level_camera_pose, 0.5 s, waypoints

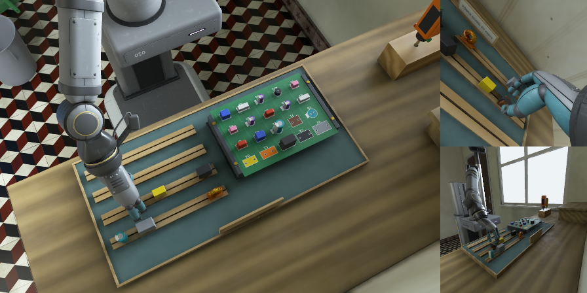R -166 744 190, 0 100 0, 44 -1 -90, 27, tips 12 19 104, 20 59 106, 5 59 105. Base. Camera 796, 0 92 38, 100 -1 0
R459686298500600500544499410027t500500500i500500500m500500500 B500500500

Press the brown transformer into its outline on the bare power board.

R459690298501600500544499410012t501508500i500490500m500492501
